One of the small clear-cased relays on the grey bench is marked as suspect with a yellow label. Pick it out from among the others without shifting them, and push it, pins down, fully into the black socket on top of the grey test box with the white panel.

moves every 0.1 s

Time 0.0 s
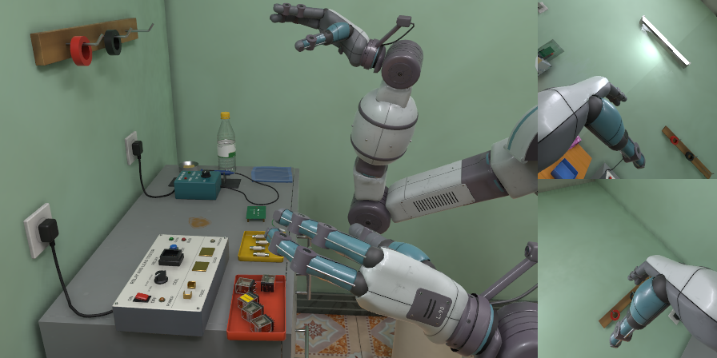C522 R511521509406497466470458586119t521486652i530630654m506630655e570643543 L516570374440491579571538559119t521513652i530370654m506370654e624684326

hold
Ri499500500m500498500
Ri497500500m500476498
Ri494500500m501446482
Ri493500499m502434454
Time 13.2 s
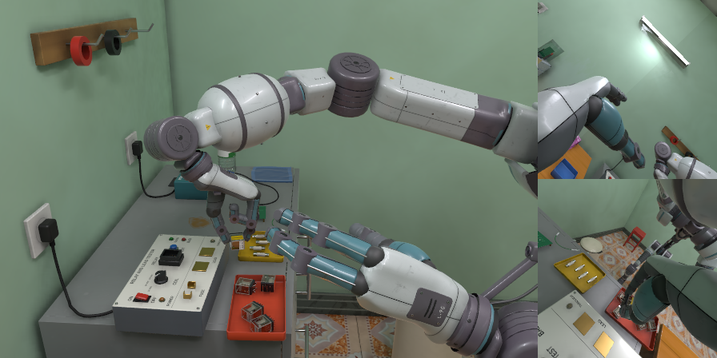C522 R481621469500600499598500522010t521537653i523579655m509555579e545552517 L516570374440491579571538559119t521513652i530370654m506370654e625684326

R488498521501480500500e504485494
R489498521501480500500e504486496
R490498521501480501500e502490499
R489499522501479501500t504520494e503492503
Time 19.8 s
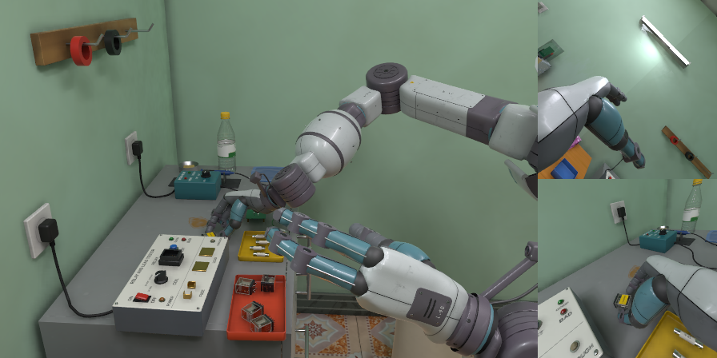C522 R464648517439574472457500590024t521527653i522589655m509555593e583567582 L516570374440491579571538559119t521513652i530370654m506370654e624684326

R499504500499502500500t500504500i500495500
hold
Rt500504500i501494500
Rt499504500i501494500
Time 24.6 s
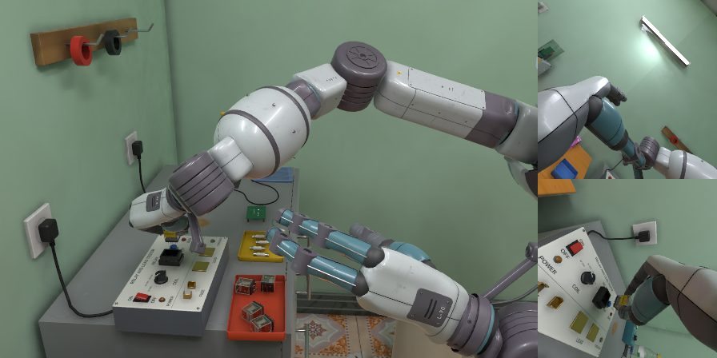C522 R446617467508568573401500511012t522534653i523578655m509556578e545546504 L516570373440491579571538559119t521513652i530370654m506370654e624684326

R499511499503498500500e496514502
Re498509504
hold
hold
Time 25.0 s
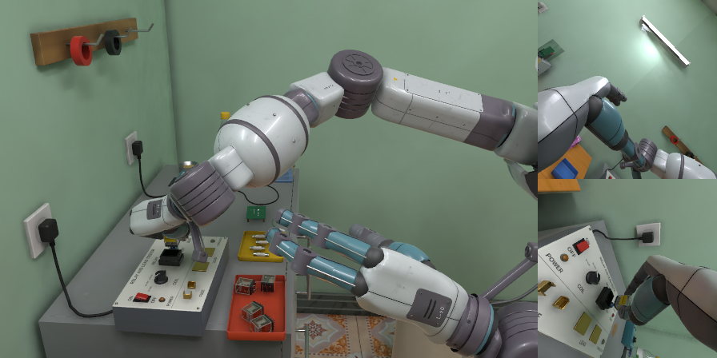C522 R446620467507567574400499510012t522534653i523578655m509556578e543550504 L516570374440491579571538559119t521513652i530370654m506370654e624684326

hold
R499502501496500501500
R499503502492499502500
R500504503488499503500t502511498i502489497
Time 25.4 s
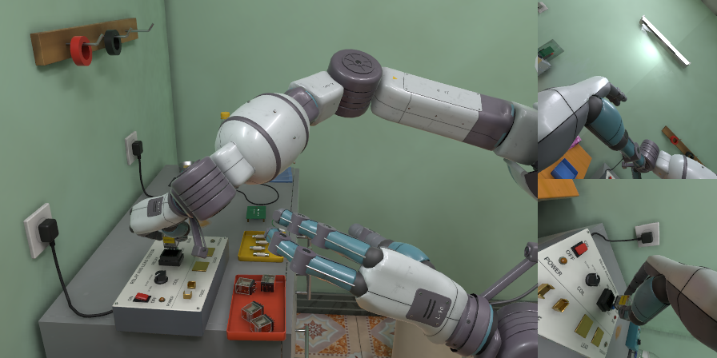C522 R446620467506571570400498509012t522534653i523578655m509556578e544550507 L516570374440491579571538559119t521513652i530370654m506370654e624684326

R500506502487499503500t501510498
R500507501491499502500t501511498
R499508501496499501500t501510498i501490497
R500506499
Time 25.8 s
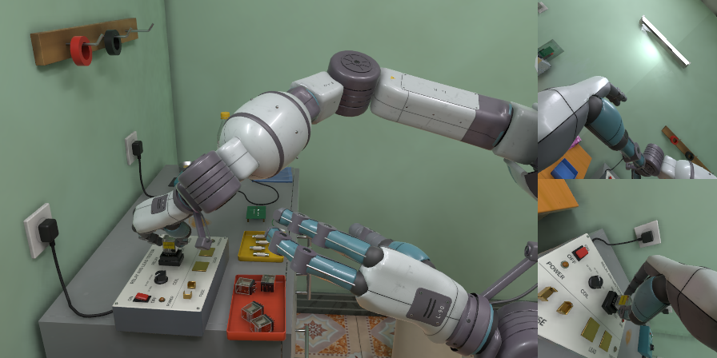C522 R446624467502579561400496508012t523534653i523578655m509556578e545551514 L516570374440491579571538559119t521513652i530370654m506370654e624684326

R500505500
R500504500
R500504501
R500506501500501501500t502512497i502488497
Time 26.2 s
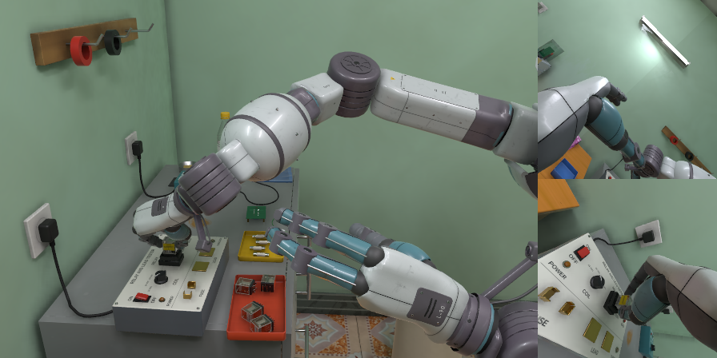C522 R446624467502579561400496508012t522534653i523578655m509556578e545552514 L516570374440491579571538559119t521513652i530370654m506370654e624684326

R500507501t502514496i502486496
R500507501t503516496i503484495
Rt503518495i503481494
Rt503519495i503479493
Rt504520494i504478493
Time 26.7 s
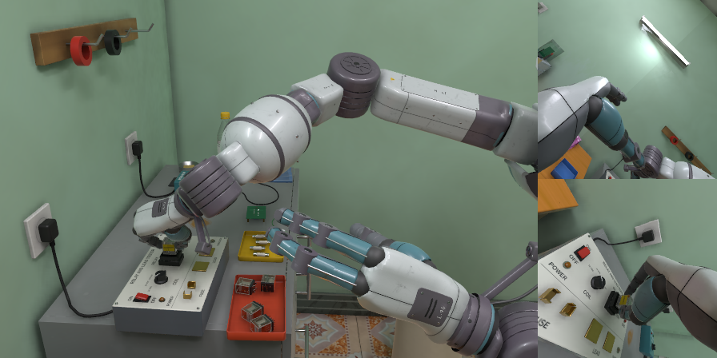C522 R446625467502579561401495509011t521535653i523578655m509556578e544552514 L516570374440491579571538559119t521513652i530370654m506370654e624684326

R500506501500501500500t504525492i504474490
R500507502500503503500t506537486i507463483m500500501
R501509502500505505500t507539484i508460481
R501510502500504504500
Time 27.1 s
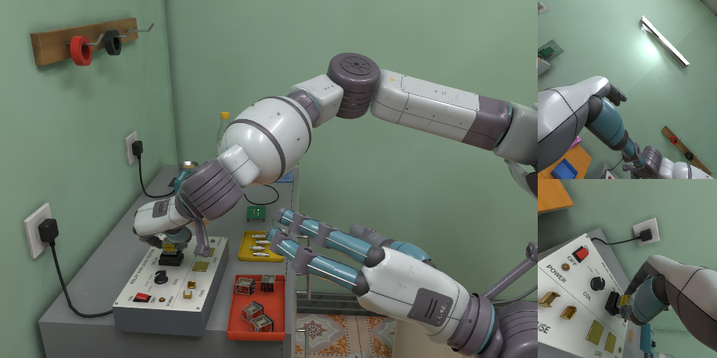C522 R446625467501579561401491513010t520536653i523577655m509556579e544553514 L516569374440491579571538559119t521513652i530370654m506370654e624684326

R500512503500503503500t508539484
R500513503500502502500
R500514503500502501500
R500515504500502501500t507538484m500500499
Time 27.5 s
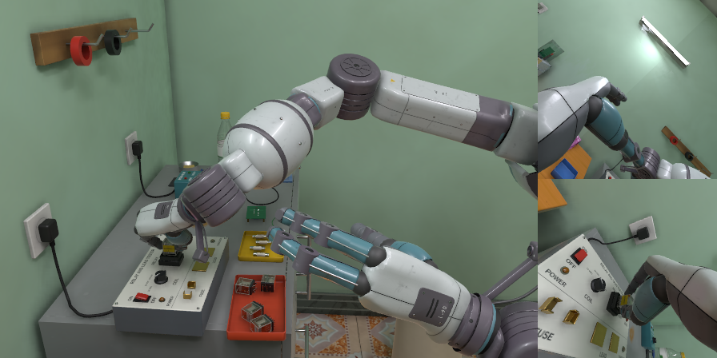C522 R446626467499579561402487516009t519537652i523578655m509556579e544553513 L516569373440490579571538559119t521513652i530370654m506370654e624684326

R500517504500502501500
R500518505500502501500
R500518505500502501500
hold
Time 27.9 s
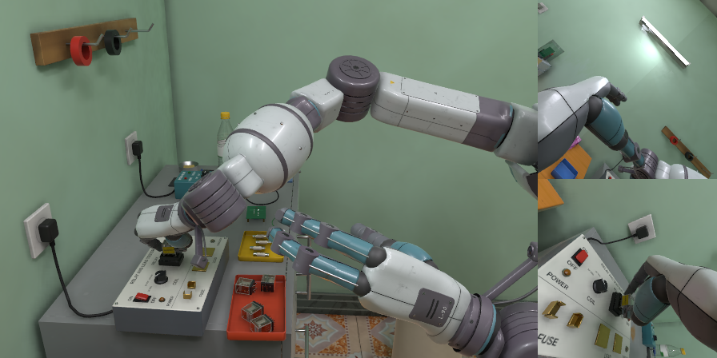C522 R446627466498579561403484519008t515539651i523579655m509556578e544554512 L516569373440490579571538559119t521513652i530370654m506370654e624684326

R501515506
hold
hold
R501516507499502502500
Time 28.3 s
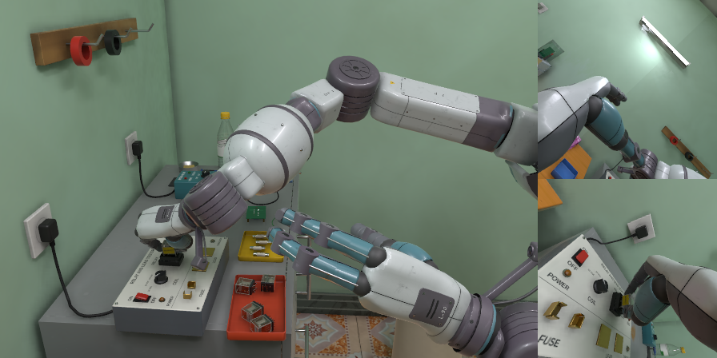C522 R446628466498579561403483519008t515539651i523579655m509556578e544554512 L516569373440490579571538559119t521513652i530370654m506370654e624684326

R501517508499504504500
R501518508499505505500
R501518508499504504500
R501518508499502502500
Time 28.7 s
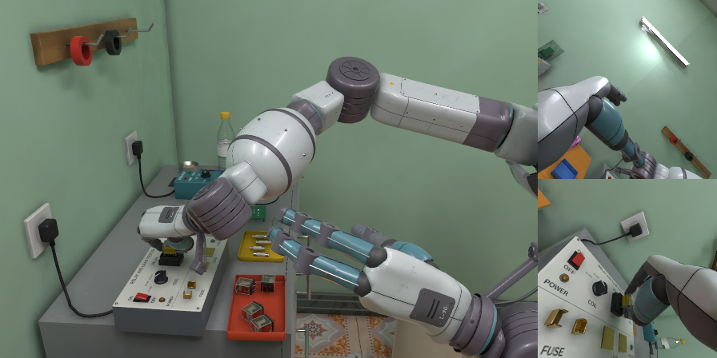C522 R446628467494580560406475524007t513539651i523579655m509556578e543555512 L516569373440490579571538559119t521513652i530370654m506370654e624684326

hold
hold
R499514507500500497500
R499510506500499496500
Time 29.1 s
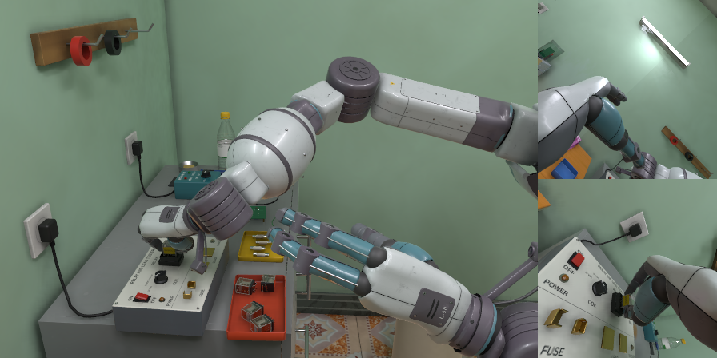C522 R446628467494580560406476524008t514539651i523579655m509556578e543555513 L516569373440490579571538559119t521513652i530370654m506370654e624684326

R499506505500498495500
R499503504501498495500
R499500503501498496500
R499498502
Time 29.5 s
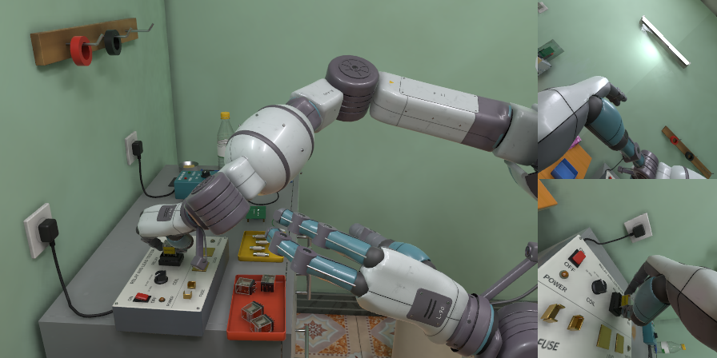C522 R446627467497580560404481520009t516538652i524578655m509556578e544554513 L516570373440491579571538559119t521513652i530370654m506370654e624684326

R499498502500499498500
R499499502500500499500t508538485
hold
R500499501
hold
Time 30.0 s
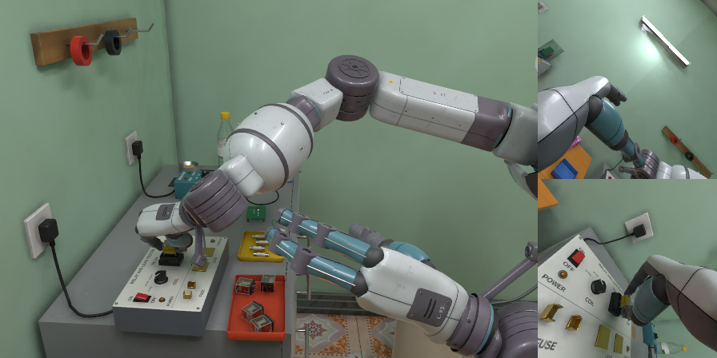C522 R446627467498580560404482520009t517537652i524577655m509556578e544553513 L516570374440491579571538559119t521513652i530370654m506370654e624684326

R500500500
Rt505530490i505469488
Rt502511497i502489497
Rt500499500i499500500
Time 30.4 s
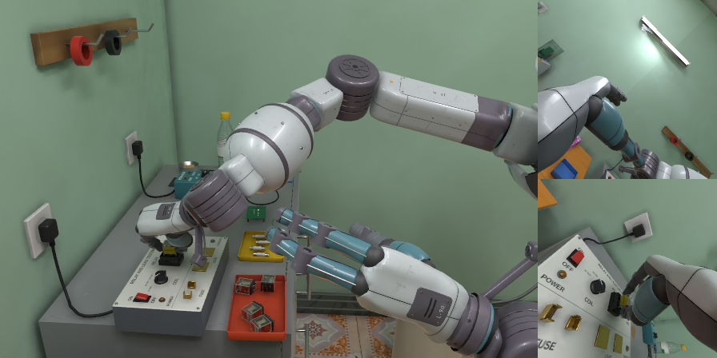C522 R446627467497580560404481521010t518536652i526578655m509556578e544553513 L516570374440491579571538559119t521513652i530370654m506370654e624684326

R500501499i497501500
hold
Rt501500500i499501500
Rt500498499i499502499
Rt502494500i498507499m500499504
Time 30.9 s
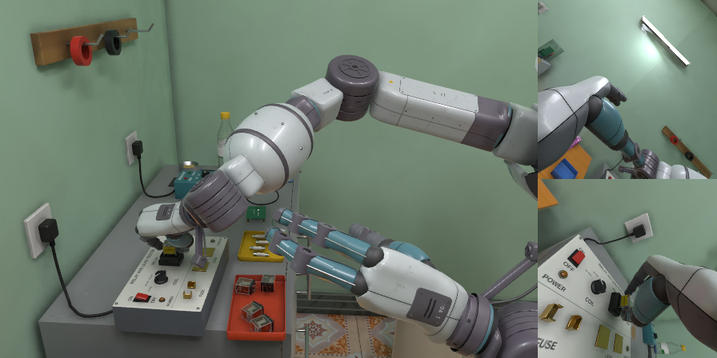C522 R446627467497580560404482520015t517533652i523581655m509556578e544553513 L516570374440491579571538559119t521513652i530370654m506370654e624684326

Rt504491501i498511499m500499507
Rt504494501i499508500m500501509
Rm500500508
Rm500500507
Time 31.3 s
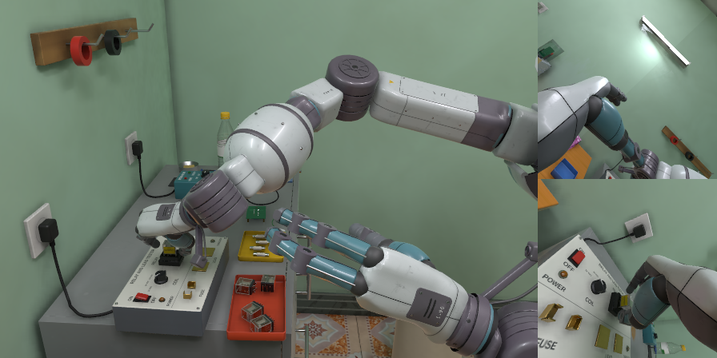C522 R446627467497580560404482520026t521527653i522590655m509555588e544553513 L516570374440491579571538559119t521513652i530370654m506370654e624684326

Ri500499500
R500497499m499500503
R500491498
R500480496m500500501
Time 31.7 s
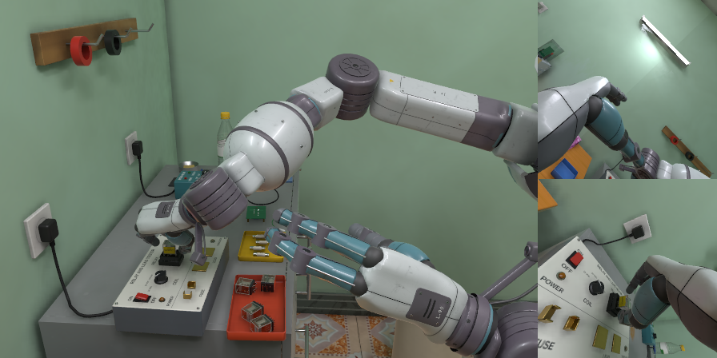C522 R446625466497580560404482520025t521526653i522590655m508555593e544553513 L516570374440491579571538559119t521513652i530370654m506370654e624684326

R500470494t501498500i500502500
R501458488t501494500i499506500
R501451483t500491500i499509500
R501448480
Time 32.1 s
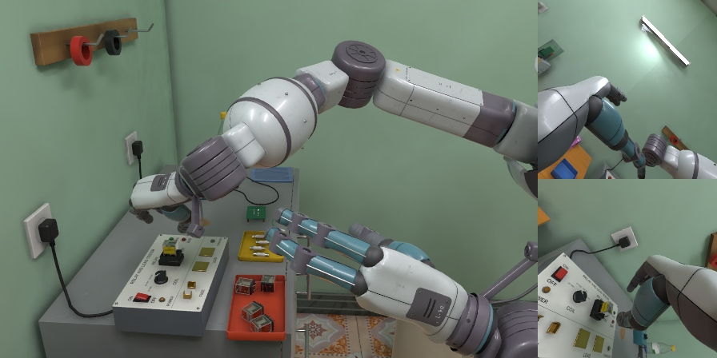C522 R446607461497580560404481520036t521520653i521597655m509555593e546545510 L516570374440491579571538559119t521513652i530370654m506370654e624684326

R501451481
R501463485i500501500
R500476491
R500489497
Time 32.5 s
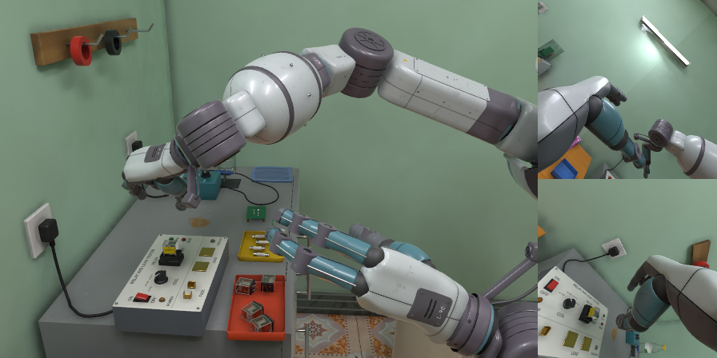C522 R446594456497580560404482520039t521517653i521599655m509555593e547538505 L516570374440491579571538559119t521513652i530370654m506370654e624684326

hold
R500501500
hold
hold
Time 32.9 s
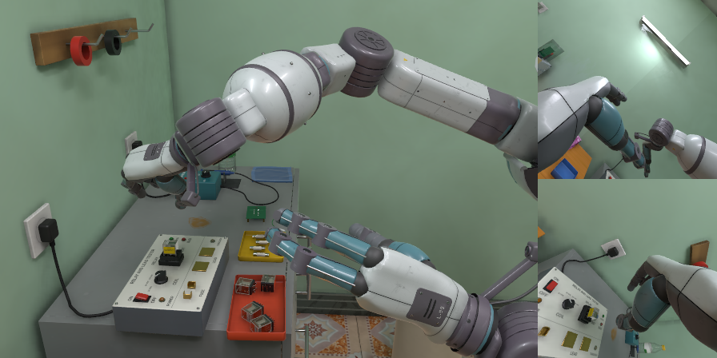C522 R446593456497580560404482520039t521517653i521599655m509555593e547538504 L516570374440491579571538559119t521513652i530370654m506370654e624684326

R500500500
hold
hold
hold
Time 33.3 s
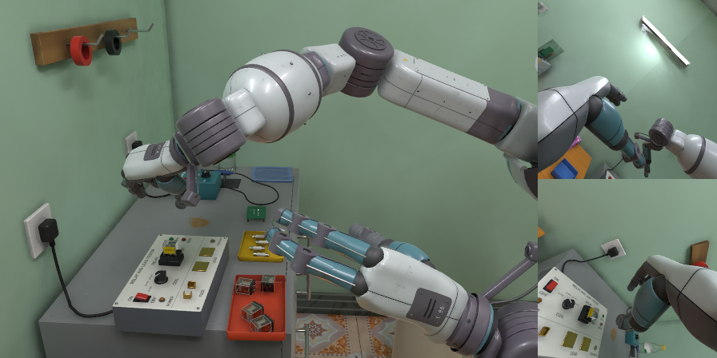C522 R446593456497580560404482520039t521517653i521599655m509555593e547538504 L516570374440491579571538559119t521513652i530370654m506370654e624684326

hold
hold
hold
hold
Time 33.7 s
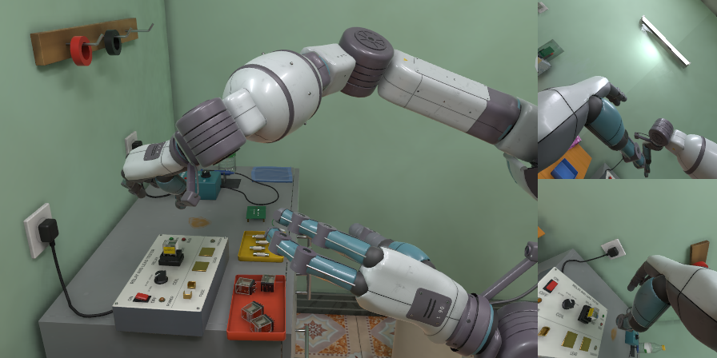C522 R446593456497580560404482520039t521517653i521599655m509555593e547538504 L516570374440491579571538559119t521513652i530370654m506370654e624684326

done
